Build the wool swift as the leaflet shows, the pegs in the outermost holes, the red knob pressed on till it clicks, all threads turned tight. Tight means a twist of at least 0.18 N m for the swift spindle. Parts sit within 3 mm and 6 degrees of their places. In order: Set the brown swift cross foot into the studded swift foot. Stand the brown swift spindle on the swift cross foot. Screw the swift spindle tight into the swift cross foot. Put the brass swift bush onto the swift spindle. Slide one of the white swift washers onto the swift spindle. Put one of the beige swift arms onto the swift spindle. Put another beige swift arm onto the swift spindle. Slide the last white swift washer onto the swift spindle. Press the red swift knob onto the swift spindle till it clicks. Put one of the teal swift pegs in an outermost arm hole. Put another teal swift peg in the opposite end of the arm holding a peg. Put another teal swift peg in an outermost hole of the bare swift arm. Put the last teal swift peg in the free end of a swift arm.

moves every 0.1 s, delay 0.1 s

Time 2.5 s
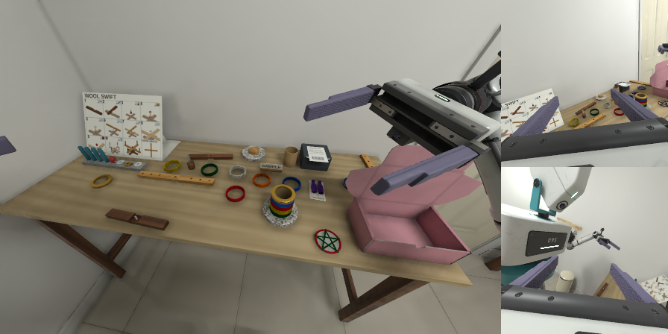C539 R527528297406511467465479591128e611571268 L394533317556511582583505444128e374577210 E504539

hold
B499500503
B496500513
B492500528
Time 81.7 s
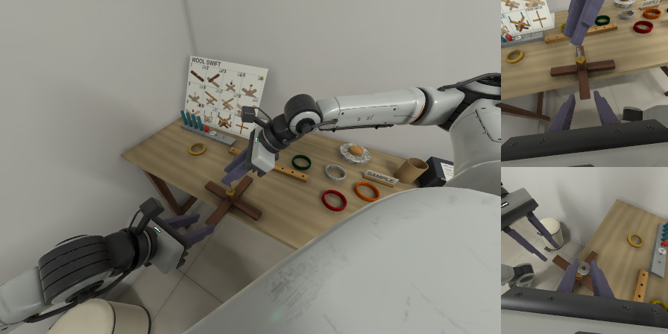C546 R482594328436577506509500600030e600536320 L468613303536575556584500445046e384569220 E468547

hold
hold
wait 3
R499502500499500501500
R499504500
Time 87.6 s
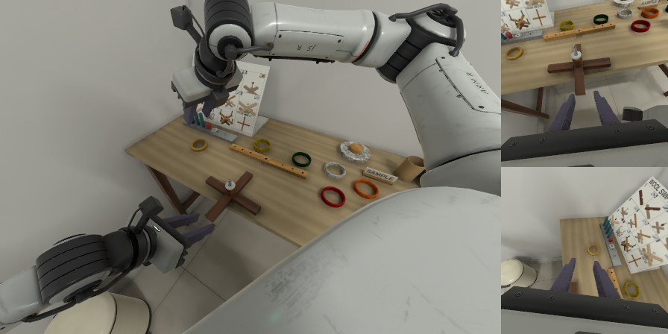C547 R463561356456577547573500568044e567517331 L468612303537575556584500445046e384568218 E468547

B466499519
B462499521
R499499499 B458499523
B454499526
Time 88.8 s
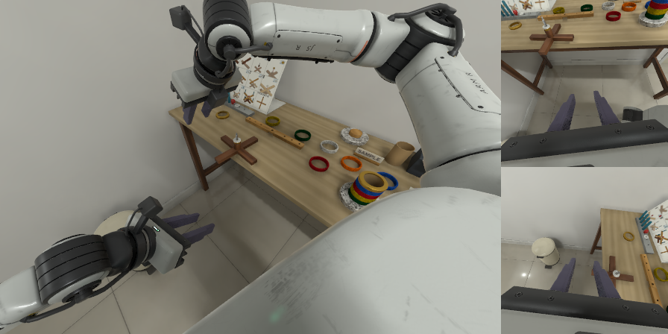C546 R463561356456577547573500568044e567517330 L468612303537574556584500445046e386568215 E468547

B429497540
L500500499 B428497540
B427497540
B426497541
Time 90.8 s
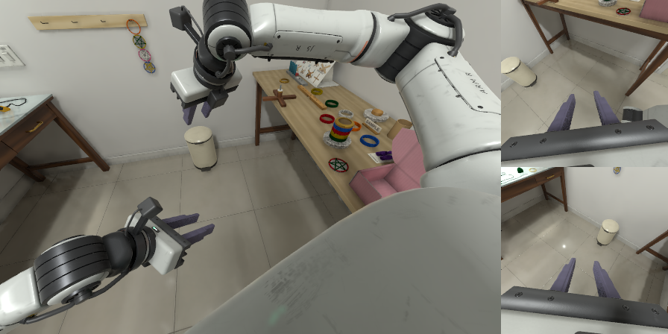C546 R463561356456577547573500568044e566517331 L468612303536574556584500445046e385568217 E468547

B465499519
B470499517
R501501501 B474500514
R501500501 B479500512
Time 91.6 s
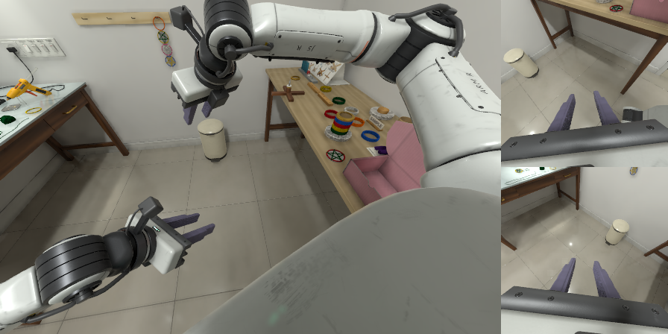C546 R463561356456577547573500568044e567517332 L468612303536574556584500445046e384568220 E468547

B500500491
B500500478
R501500500 L501500500 B500500464
R502500500 B500500453
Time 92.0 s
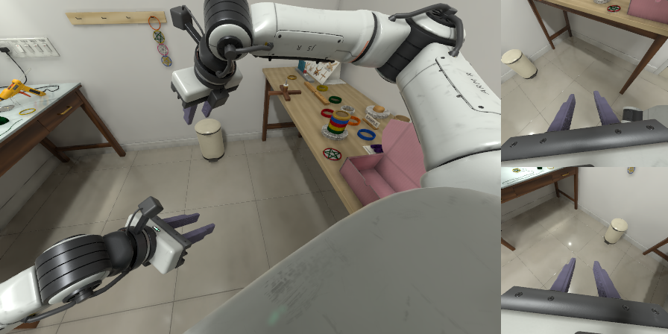C546 R463561356456577547573500568044e569517331 L468612303537574556584500445046e384568222 E469547

B500500444
L501500500 B500500436
R501500500 B500500430
B500500426
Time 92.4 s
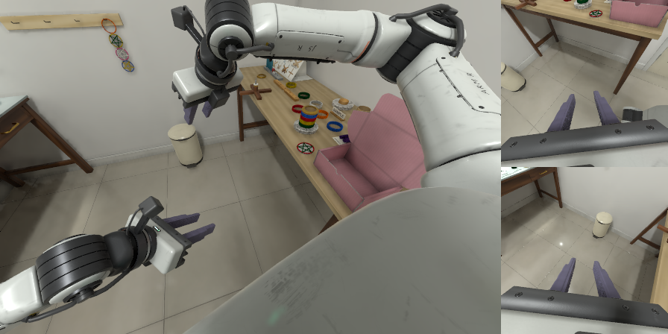C546 R463561356456577547573500568044e571517331 L468612303537574556584500445046e384568224 E468547

B500500425
B500500426
B500500430
B500500436
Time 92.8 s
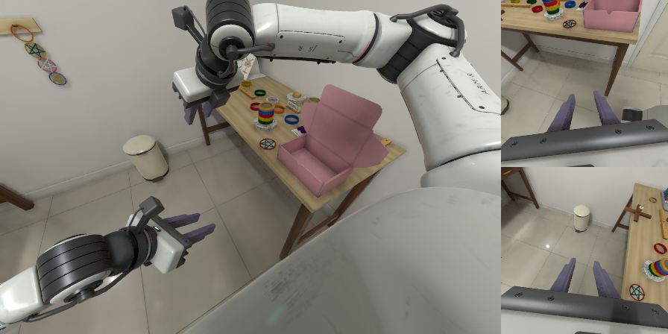C546 R463561356456577547573500568044e570517331 L468612303536575556584500445046e384568224 E468547

B500500444
B500500454
B500500466
R499500500 L499500500 B500500478
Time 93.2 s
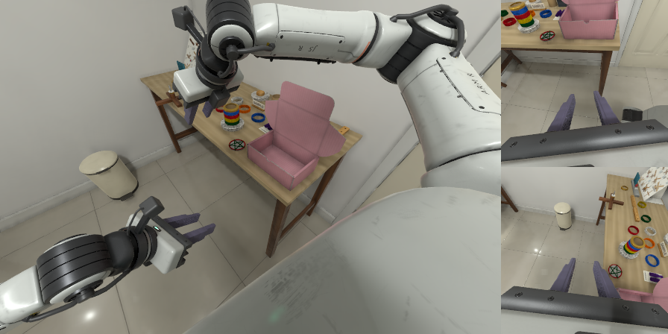C546 R463561356456577547573501568044e568517332 L468612303536575556584500445046e384568222 E468547

B500500490
R498500499 L499500500
hold
hold
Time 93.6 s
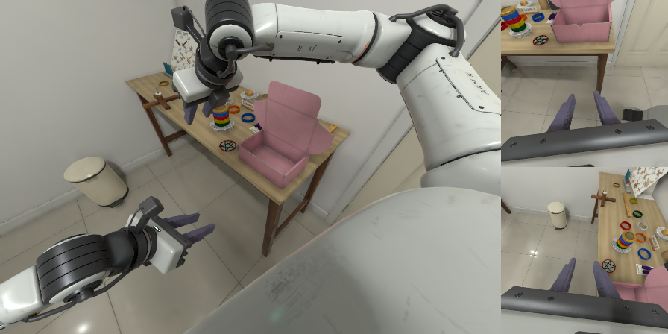C546 R463561356456577547573500568044e567517332 L468612303536575556584500445046e384568220 E468547

hold
R510492505500503500500
R520482511499507499500
R530474516499511499500
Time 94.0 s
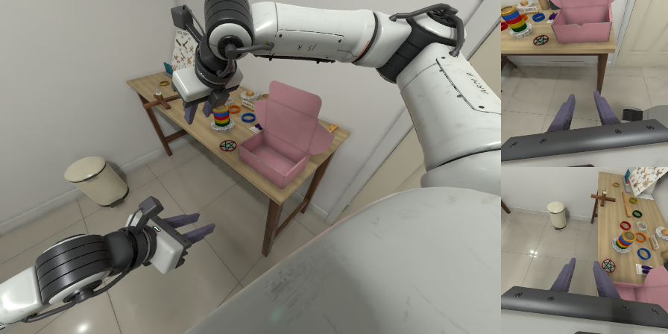C546 R466559357458577548575500566044e569516331 L468612303537575556584500445046e384568220 E468547

R537472520499513499500
R542472522498515499500
R543474522498516499500
R544477523498516499500e516491492
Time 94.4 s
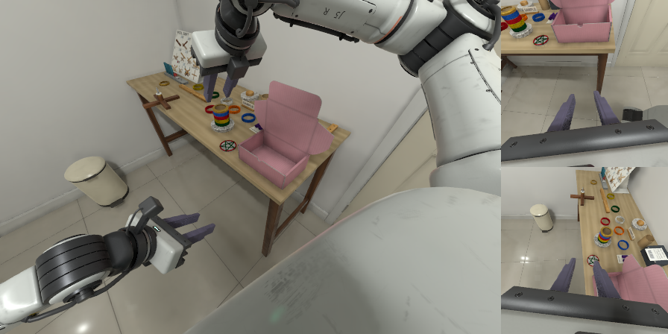C546 R482546366469579554587501549044e576513329 L468612303537574556584500445046e384568220 E468547

R546480524498516498500
R548483524498517498500
R548487524498517499500
R549492525498518499500
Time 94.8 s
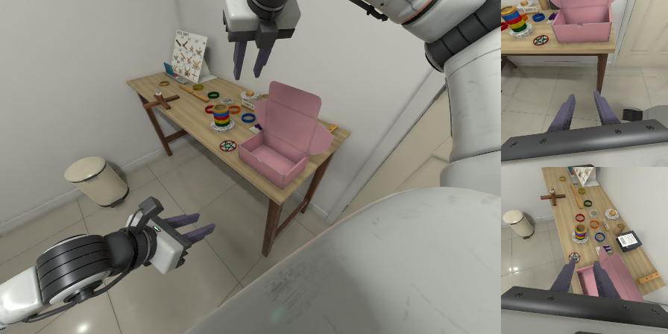C546 R503538376484581557597501526044e583511325 L468612303537574556584500445046e384568220 E468547

R550496525498518499500
R550502525498518499500
R549507524498518500500e514504494
R548512524498517500500
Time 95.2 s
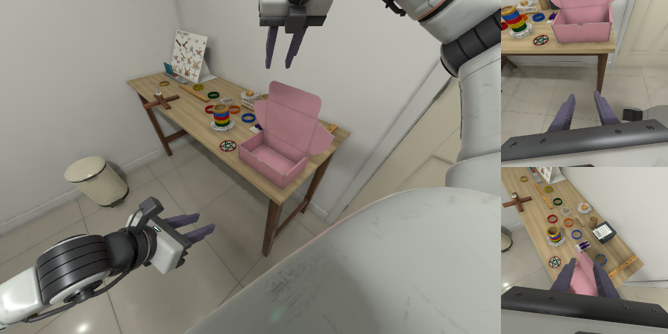C546 R525538387500583556600501499044e589513323 L468612303536574556584500445046e384569220 E468547

R547516523498517500500
R545522522498516499500
R543526521498515499500
R540530519499515500500
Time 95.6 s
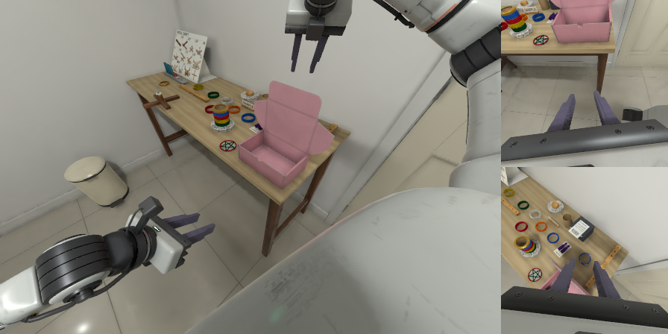C546 R545546396513585551597500474044e593518322 L468612303536574556584500445046e384568220 E468547

R538533518499514501500
R536536517499513501500
R533539516499512500500
R530541515499511500500
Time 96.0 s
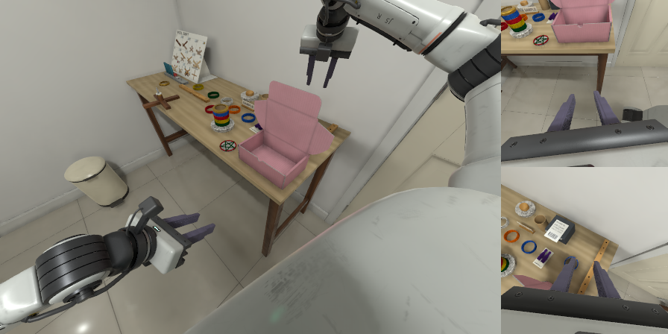C546 R562561404523586545589500455044e597524321 L468612303536575556584500445046e384568220 E468547

R529543513499510501500e504509499
R527544512499510501500
R525544512500509500500
R522546511500508500500
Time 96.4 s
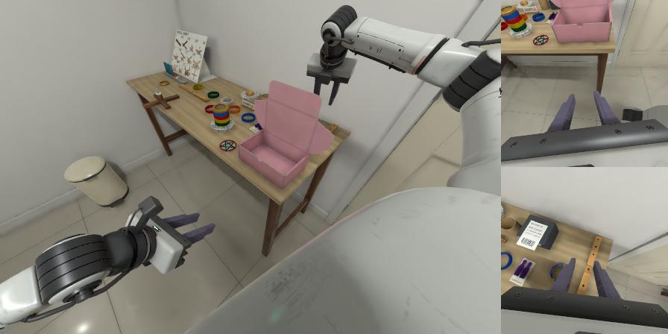C546 R575580410529588539581500441044e597528322 L468612303536575556584500445046e384568220 E468547

R521547510499507501500
R518546509499507501500
R516542508500506500500
R512533505500504500500
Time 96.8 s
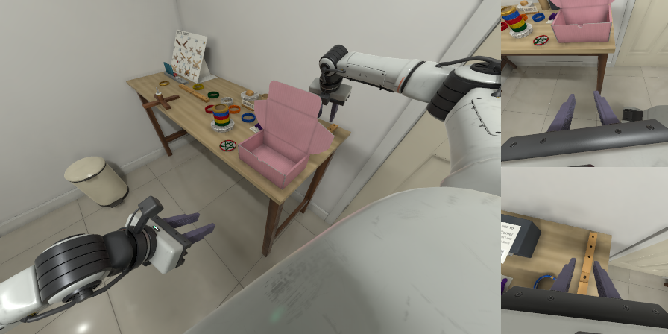C546 R584600414532588534573499432044e594534324 L468612303536575556584500445046e384568220 E468547

R508522503500502501500
R504512502
R502505501501501500500
R501502501
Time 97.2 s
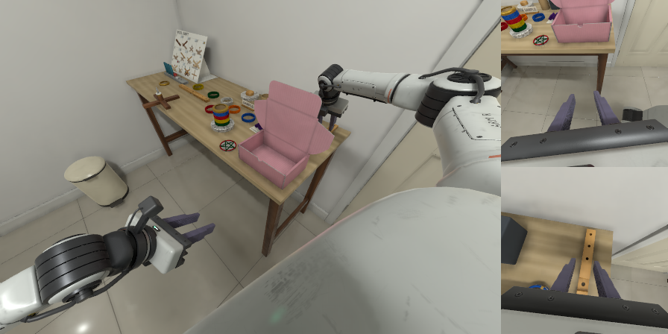C546 R587609416533588533571500430044e593536325 L468612303536575556584500445046e384568220 E468547

R500501500
hold
hold
hold
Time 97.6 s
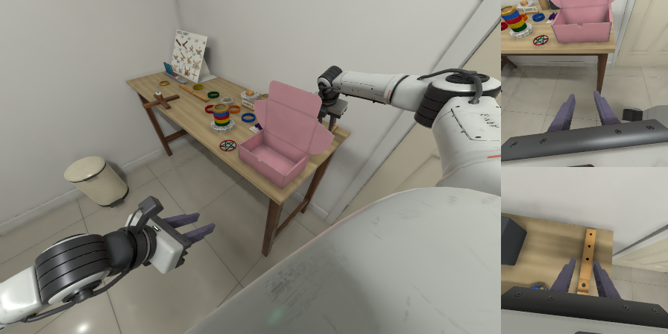C546 R587609416533588534571500429044e593536325 L468612303536575556584500445046e384568220 E468547

R502505496499501500500
R504511493
R506517498
R507519504500501500500
R505516506
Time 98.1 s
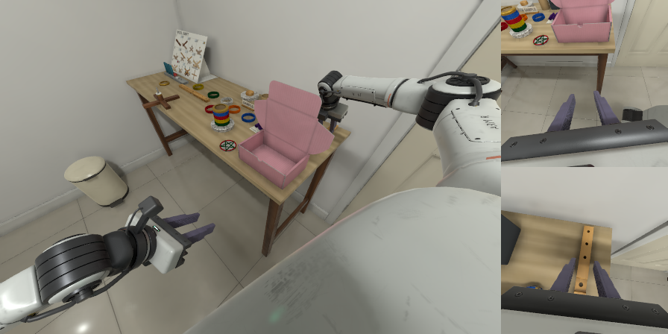C546 R589615415534588532570500429044e593539325 L468612303536575556584500445046e384568220 E468547

R504511505
R502506503
R501503501
hold
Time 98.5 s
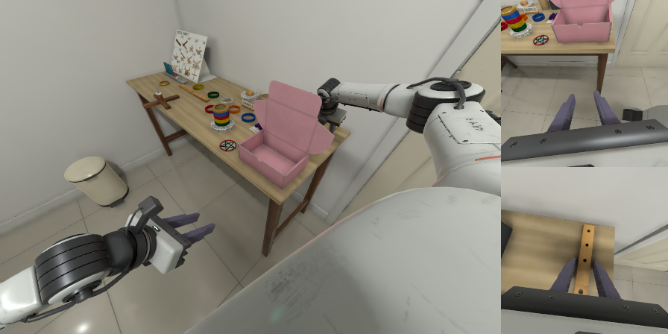C546 R590619416534588532570500428044e591540326 L468612303536575556584500445046e384568220 E468547

hold
R500500500
R500500500500500500476
hold
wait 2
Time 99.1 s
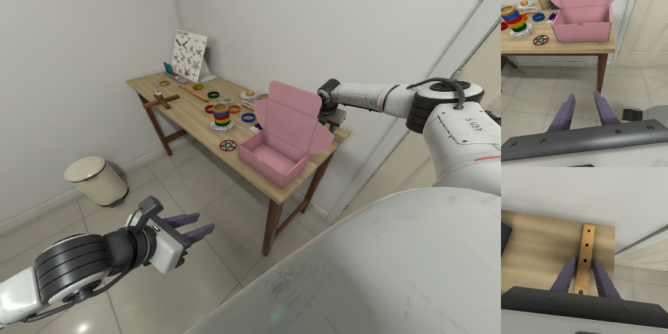C546 R590619416534588532570500428038e591540326 L468612303536575556584500445046e384568220 E468547

hold
hold
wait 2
R500496500 L500491500499500501500
R500490500 L500483499498500501500
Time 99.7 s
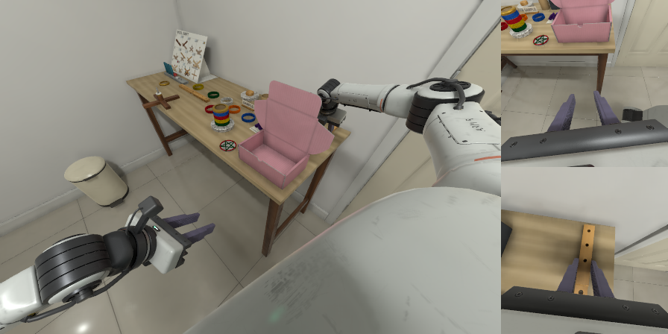C546 R590619416534588532570499428030e592540326 L468610303536575555584500445046e384567221 E468547

R500483500e503491499 L500483499
R501478499500498500500e507489497 L500488499499500501500
R508475495500491500500 L500493500
R517474489500483500500 L500497501
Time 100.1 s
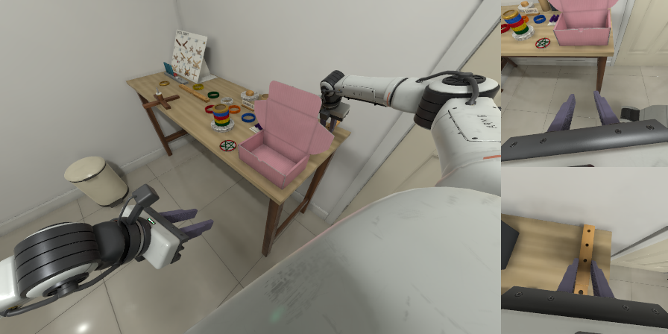C546 R592610415532588534574499433030e596536323 L468605303535576554584500445046e383564224 E468547

R519472480500478501500
R516469472500476500500 L500499500
R511468467500476500500
R506469463499477500500
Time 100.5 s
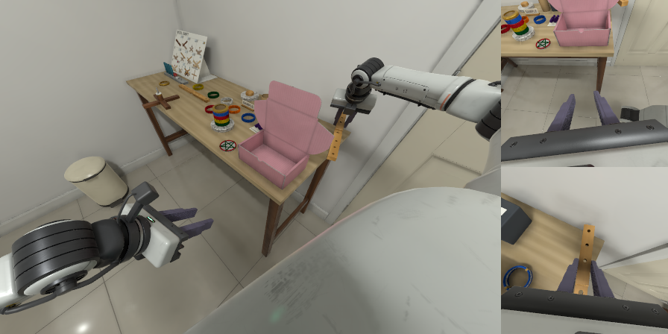C546 R599597404518588544593500462030e616536305 L468604303535576554584500445046e383564224 E468547

R502471461499479500500
R499473459499480500500
R496474458499480500500
R494474457499480501500e513515465
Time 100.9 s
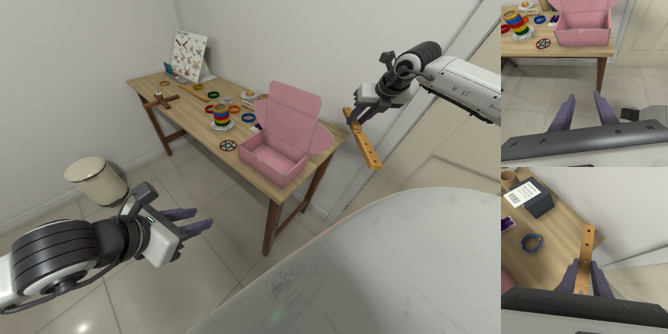C546 R599585386504588548600499493030e626540286 L468604303535576554584500445046e383564224 E468547

R491475457499481501500
R489476456499481500500
R487477456499481500500
R485478456499481501500
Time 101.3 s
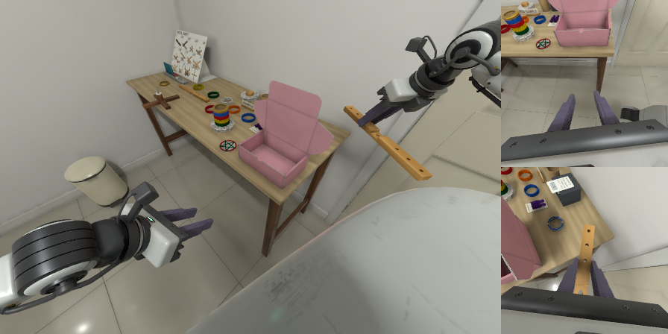C546 R594574367490588547598499522030e629546273 L468604303535576554584500445046e383564224 E468547

R483479456499481500500e501511484
R480481456499481500500
R476482456498481500500
R473484457498480501500
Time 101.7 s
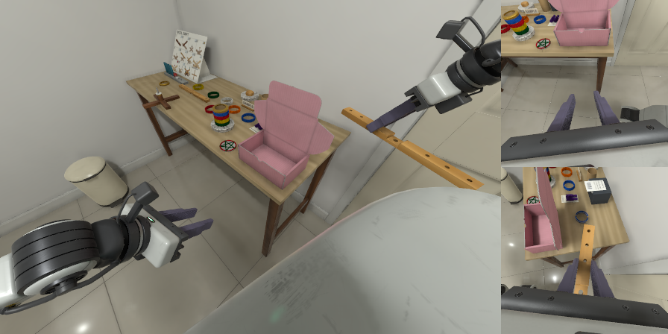C546 R585566348478588543587499549030e629550265 L468604303535576554584500445046e383564224 E468547

R468487460499479501500e500498495
R464491463499479500500e501494497
R461495469498481500500e500494507
R462498476498484500500e499496514
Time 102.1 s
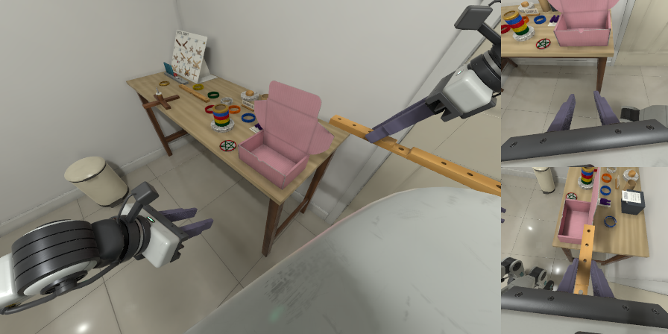C546 R571562332466588534569499572030e630550264 L468604303535576554584500445046e383564224 E468547

R470499485499488500500
R480500491499492501500
R489500495499496501500
R495500498499498500500
